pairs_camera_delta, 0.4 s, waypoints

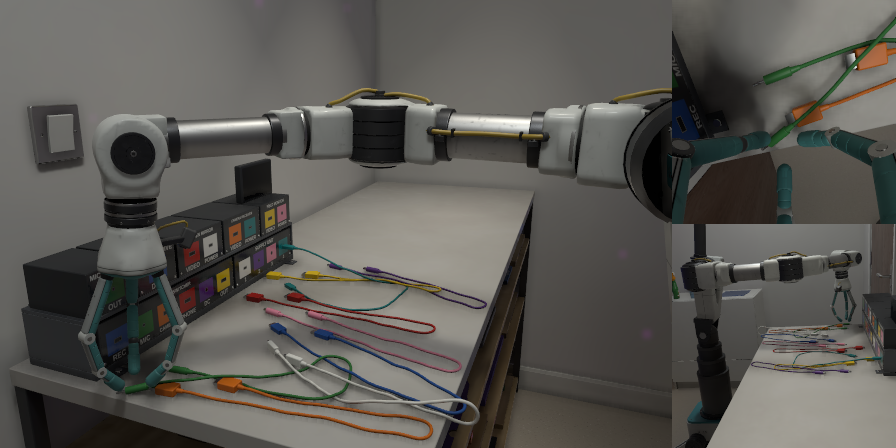R -259 195 700, -7 97 24, 37 25 -90, 30, tips 0 -22 200, 18 11 199, -18 11 199. Base. Camera 393, -1 -97 -25

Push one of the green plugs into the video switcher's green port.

position x=+7 y=+20 z=+7 rotation rx=+0.1 ry=+0.3 rz=-0.4 grip=-1 thumb thumb_x=+0 thumb_y=+1 thumb_z=+0 index index_x=+0 index_y=+0 index_z=+0 middle middle_x=+0 middle_y=+0 middle_z=+0 | base forward=+0 left=+0 turn_left=+0.0
